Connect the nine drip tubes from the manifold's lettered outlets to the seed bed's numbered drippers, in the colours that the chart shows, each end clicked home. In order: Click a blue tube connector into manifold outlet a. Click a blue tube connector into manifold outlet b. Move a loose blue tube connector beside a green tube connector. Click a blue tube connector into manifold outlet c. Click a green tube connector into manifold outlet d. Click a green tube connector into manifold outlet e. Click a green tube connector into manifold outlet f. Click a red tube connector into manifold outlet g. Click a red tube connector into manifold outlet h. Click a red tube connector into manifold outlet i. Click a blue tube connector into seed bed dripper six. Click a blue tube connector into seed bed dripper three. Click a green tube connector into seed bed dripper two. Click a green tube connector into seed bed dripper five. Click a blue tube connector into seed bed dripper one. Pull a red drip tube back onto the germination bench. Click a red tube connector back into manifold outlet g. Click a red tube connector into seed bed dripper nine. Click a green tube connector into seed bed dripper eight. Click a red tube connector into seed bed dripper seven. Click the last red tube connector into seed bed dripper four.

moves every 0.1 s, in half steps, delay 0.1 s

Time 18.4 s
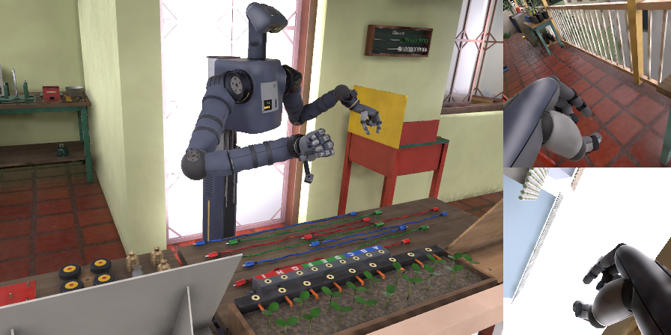C518 R536573490453500412582464456015t515526624i515567625m506544575r490540566l479539559e461595539 L638597688522592467403518487015t515474624i515433625m506457575r490460566l479461560e562598758

R423596481544542486500e498518515
R430586492539540490500e497516513
R434576501533536491500e497514513
R444564507529532492500e497512511
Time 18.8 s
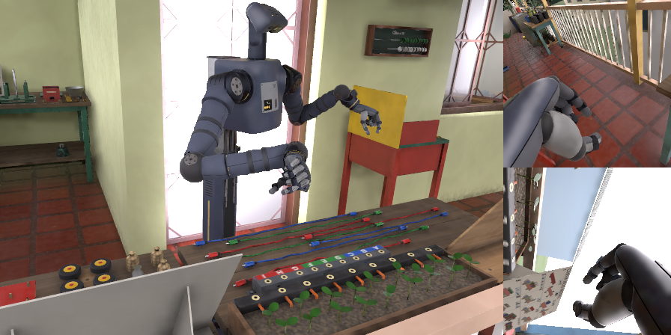C518 R518594487430529435560475424015t515526624i515567625m506544575r490540566l479539559e459598542 L638597688522592467403518487015t515474624i515433625m506457575r490460566l479461560e562598758

R453552508526528495500e498510509
R461540510520524497500e500508508
R472532510516518498500e500506506
R481522507510512499500e499504504
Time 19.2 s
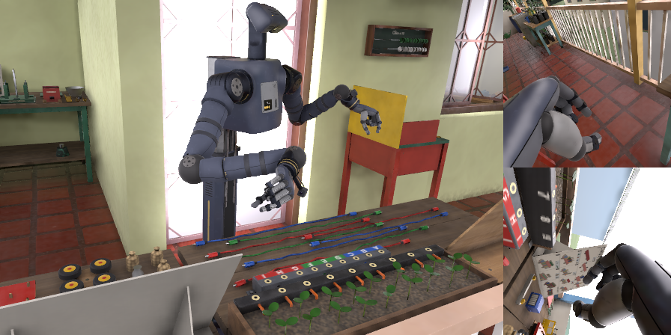C518 R508606490421542456543487411015t515526624i515567625m506544575r490540566l479539559e458600544 L638597688522592467403518487015t515474624i515433625m506457575r490460566l479461560e562598758

R489510505506508498500e501502502
hold
R500500500
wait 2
R500520500503500495500e500518516
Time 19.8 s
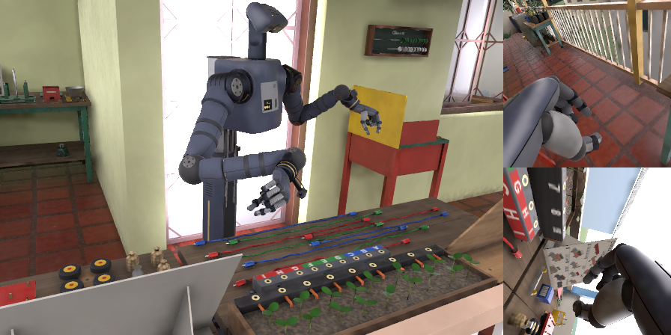C518 R506608491419544461538490408015t515526624i515567625m506544575r490540566l479539559e458601545 L638597688522592467403518487015t515474624i515433625m506457575r490460566l479461560e562598758

R500544500505500488500e499534533
R498572499508500483500e492536539
R498590499509500481500
R498594499511498479500
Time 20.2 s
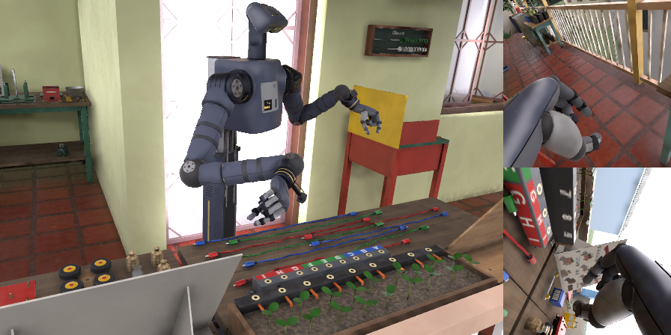C518 R506617491423552464537491408015t515526624i515567625m506544575r490540566l479539559e458606551 L638597689522592467403518487015t515474624i515433625m506457575r490460566l479461560e562598758

R498586499509498479500
R498564499508500481500
R498542501507500486500
R498520501504500493500
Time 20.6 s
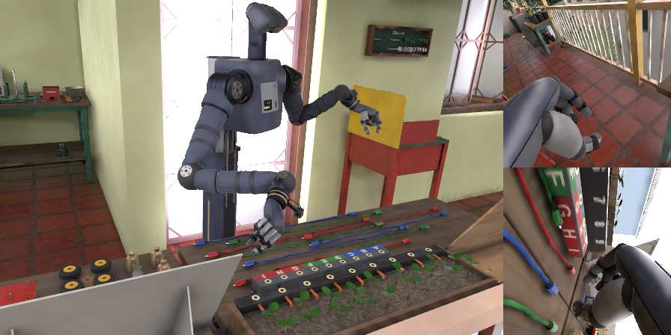C518 R506636491431565468536492407015t515526624i515567625m506544575r490540566l479539559e455611558 L638597688522592467403518487015t515474624i515433625m506457575r490460566l479461560e562598758

hold
R500500500
hold
R500504500500498500500
R497520503500486500500
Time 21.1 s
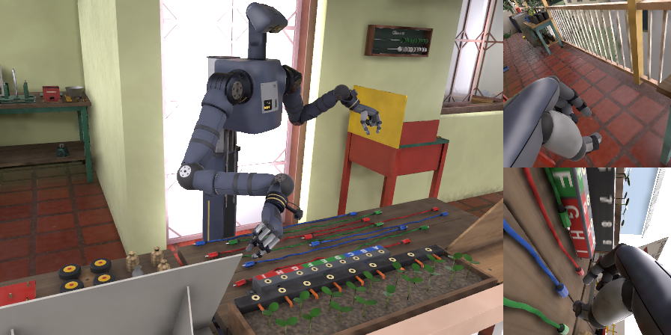C518 R506639491434568469536493407015t515526624i515567625m506544575r490540566l479539559e454611559 L638597688522592467403518487015t515474624i515433625m506457575r490460566l479461560e562598758

R494536508500478500500
R493536506499484498500 L498500501
R499530502
R502524499
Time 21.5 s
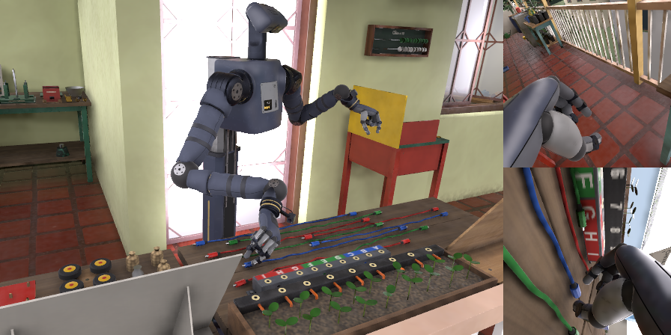C518 R505645492438568462546492412015t515526624i515567625m506544575r490540566l479539559e449611561 L638597688522592467403518487015t515474624i515433625m506457575r490460566l479461560e562598758

R502520499
R498516501t503500500
Rt505504501i500497501
hold
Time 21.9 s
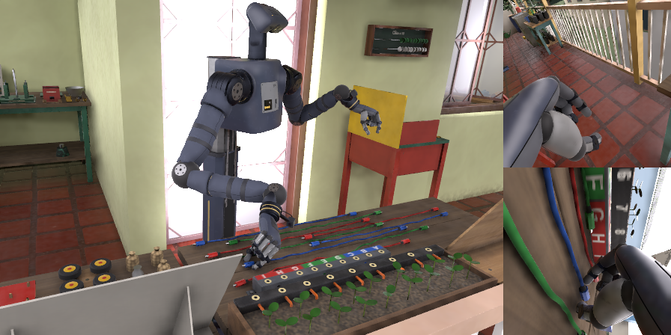C518 R505648492438568461546492412015t510526624i515568625m506544575r490540566l479539559e449611562 L639597689522592467403518487015t515474624i515433625m506457575r490460566l479461560e562598758

Rt505504501i500495500
Rt505506500i501492499
Rt505507500i501491499
Rt505508500
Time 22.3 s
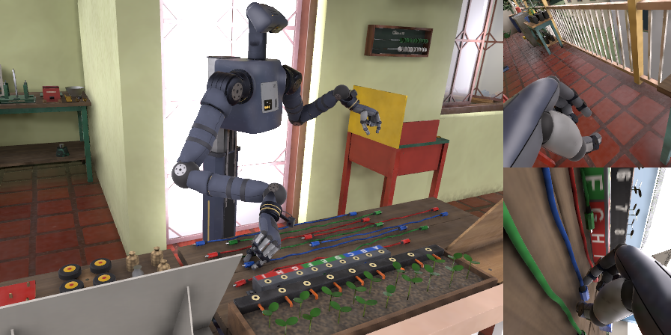C518 R506648492438568461546492412013t510527625i515566626m506544574r490540566l479539559e449611562 L638597689522592467403518487015t515474624i515433625m506457575r490460566l479461560e562598758

R496512501502500501500t505507500i501491499
Rt504507500i501490499
Rt504507500
R496514501t504506500i502489499
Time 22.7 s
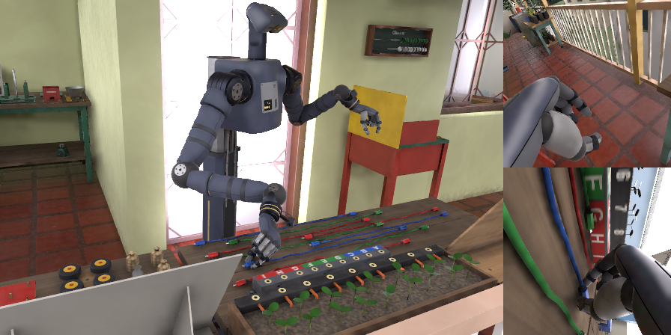C518 R505648491438568460547491412004t511534625i515563627m506544574r490540566l479539559e449611562 L638597689522592467403518487015t515474624i515433625m506457575r490460566l479461560e562598758

Rt504503499i502490498
Rt504508497i502486495m500500498r500500499l500500499
Rt505512496i503482494m500500497r500500497l501500497
Rt505515495i503482493m500500497
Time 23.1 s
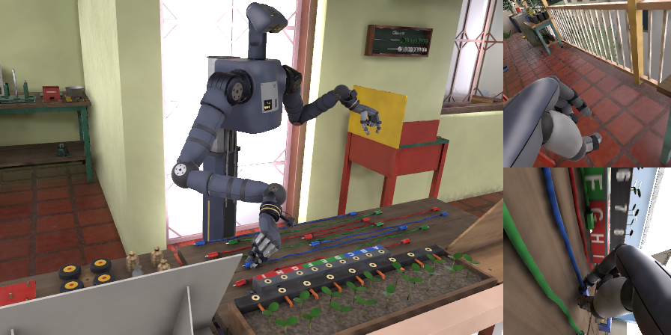C518 R506648491438567460547491412001t511536625i515560628m506544574r490540566l478539559e449611562 L638597689522592467403518487015t515474624i515433625m506457575r490460566l479461560e562598758

Rt504515495i503480493m500500497r500500497l501501497
Rm500500497r500500497l501501498
Rm500500497l500500498
Rm500500497r500500497l500500498
hold
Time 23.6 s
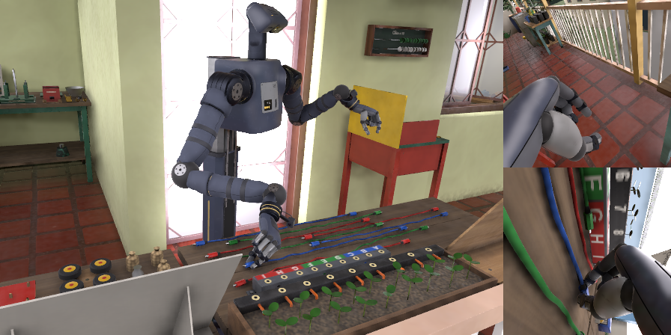C518 R506648491438567460547491412000t512538624i515561627m506544569r490540561l479540555e449611562 L638597689522592467403518487015t515474624i515433625m506457575r490460566l479461560e562598758

R494512502506500498500t504516495i504478492m500500497r500501497l500501498
R497498503508500492500t504517494i504476491m500500497l500501498e489492497
R501482504512502482500m500500497r500501498
R515460509514502474500m500500497r500501498l500501499
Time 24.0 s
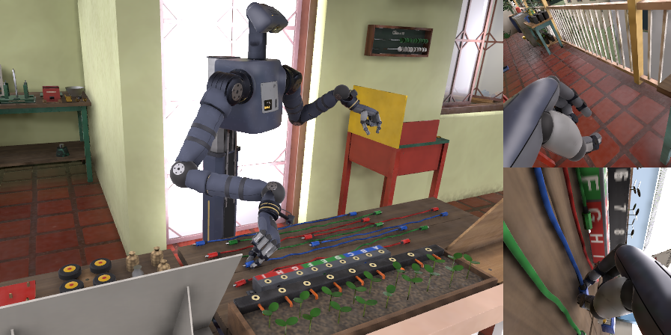C518 R506647492441572462546492412000t512537624i515560627m506544565r490541558l478541552e448611562 L638597688522592467403518487015t515474624i515433625m506457575r490460566l479461560e562598758

R533444516515502469500t503513496i503483494m500501498l500501499
R556444524516504467500t502509497i502487496r500501499
R572452529516504467500r499502500
R578464529516502467500t503511497i502488496
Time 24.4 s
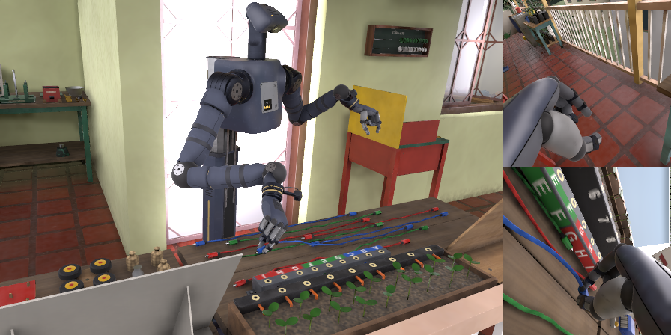C518 R515637496460587472542491410002t512535625i516559627m506545563r490542556l478542551e450611561 L638597689522592467403518487015t515474624i515433625m506457575r490460566l479461560e562598758

R581472526516502467500t503512497r500501500e554516500
R583476526516502467500e558516501
R583480526514502467500e560518507
R585484523514502465500
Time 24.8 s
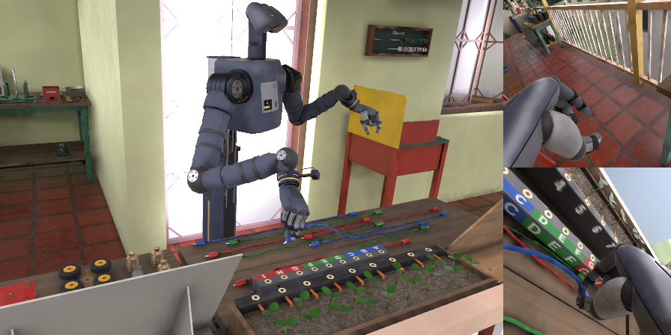C518 R534631503483597484539492408002t512535625i516558626m506545563r490543556l478542551e462615562 L638597688522592467403518487015t515474624i515433625m506457575r490460566l479461560e562598758

R588486520516502465500
R587488516516502467500
R588488514516502467500
R589490509516502465500
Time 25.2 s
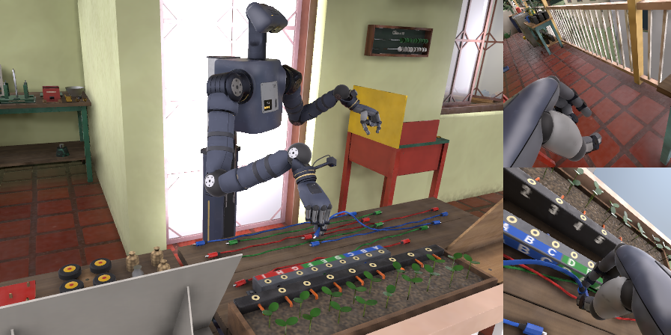C518 R555628507508600496535493407002t512535625i516558626m506545563r490543556l478542551e476618564 L638597688522592467403518487015t515474624i515433625m506457575r490460566l479461560e562598758

R588494506516502465500t502513496
R589496499514502465500
R589498493514502465500t503515496i502486496
R587502485514502465500t503517495i502484495
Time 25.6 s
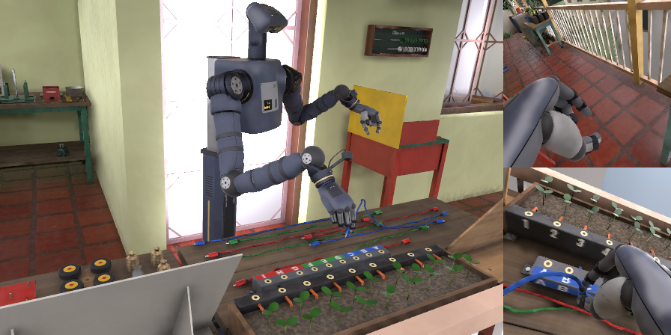C518 R576626508534594507532495405002t512535625i516559627m506545563r490543556l478542551e489619567 L638597689522592467403518487015t515474624i515433625m506457575r490460566l479461560e562598758

R584508480516504465500t504518494i503482494e542490501
R568518476516504465500t504519493i504480493e515490488
R547528473514502467500t504521493i504479492e499494488
R522532480511502472500t504520493e492502500
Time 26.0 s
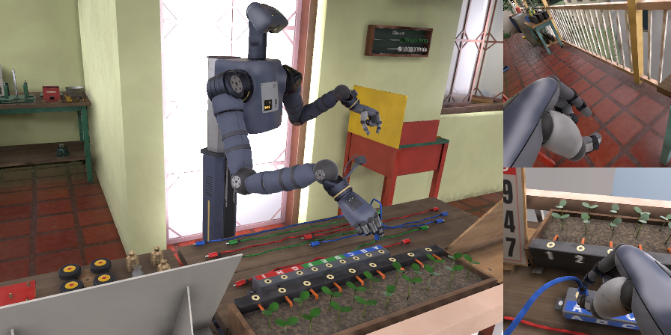C518 R594629504557581516529499404000t512537625i518559627m506545563r490543556l478542551e498617567 L638597689522592467403518487015t515474624i515433625m506457575r490460566l479461560e562598758

R507526488508502477500t505519493
R499516496505502486500t507519493
R498506499t507514496i499485494
Rt507509497i498489496
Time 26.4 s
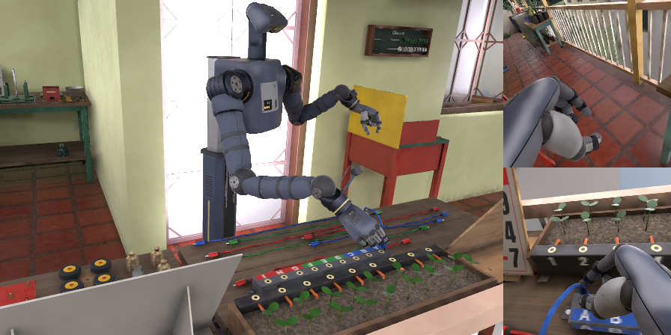C518 R596633502568571520528500404000t510537624i519558627m506545563r490543556l478542551e497617567 L638597688522592467403518487015t515474624i515433625m506457575r490460566l479461560e562598758

Rt508509497
Rt507511497
Rt504513497i502489497
R500500500501500502500t502514496i502488496
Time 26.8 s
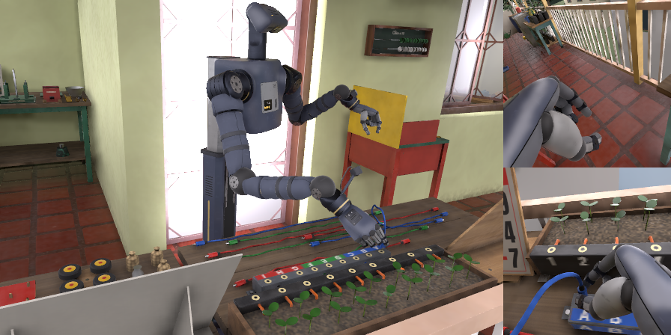C518 R596633502568571520528500404002t515535625i516559627m506545563r490543556l478542551e497617567 L638597688522592467403518487015t515474624i515433625m506457575r490460566l479461560e562598758

R501502502503500510500t501514496
R501504502504500514500t501513496i502487496
R501506502
R500510500
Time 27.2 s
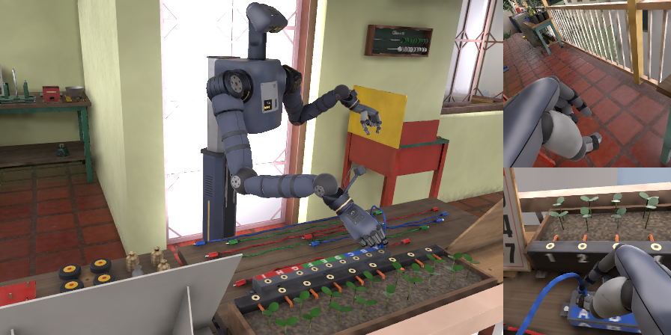C518 R596634503563575521528503404001t514536625i516559627m506545563r490543556l478542551e498616566 L638597688522592467403518487015t515474624i515433625m506457575r490460566l479461560e562598758

R500514500
R498512501498500499500
R498512501t501515495i502485495
Rt502517494i503483494
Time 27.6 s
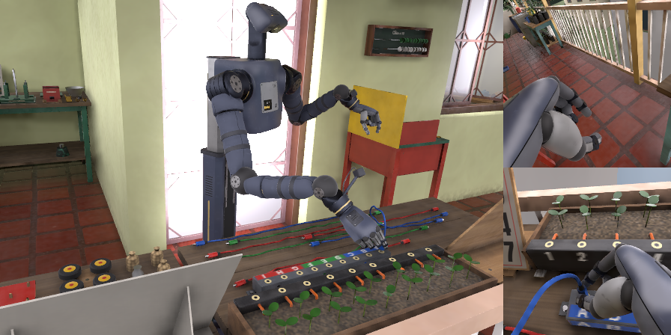C518 R596635502564574520528502404001t514536625i516559627m506545563r490543556l478542551e498617567 L638597689522592467403518487015t515474624i515433625m506457575r490460566l479461560e562598758

Rt502519493i503481493
Rt502521492i503479492
Rt502522491i503477491
Ri504476490
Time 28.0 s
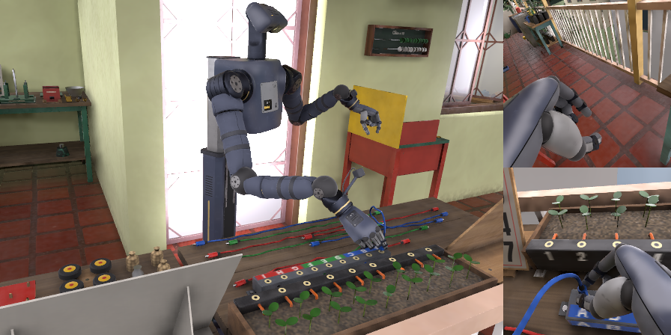C518 R596635502564574520528502404001t513536625i515559627m506545563r490543556l478542551e498617567 L638597689522592467403518487015t515474624i515433625m506457575r490460566l479461560e562598758

R500510500t504529487i506470486
R500512500498500501500t504530486i505469485
R498516501496500501500t504531486
R499524502494500500500t504530486
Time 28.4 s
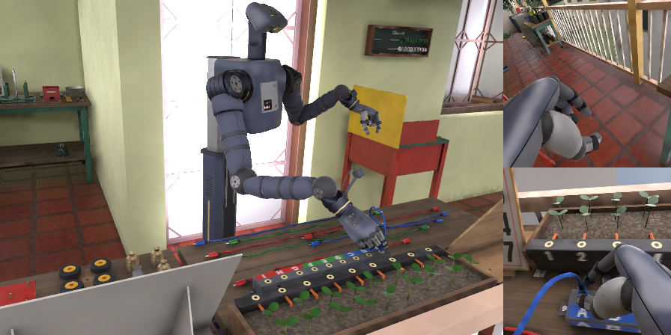C518 R596635502564574519528500404000t513537624i517559627m506545563r490543556l478542551e498617567 L638597689522592467403518487015t515474624i515433625m506457575r490460566l479461560e562598758

R499528502494500500500
R497532503494500500500
R499534502496500501500
R498532501499500502500
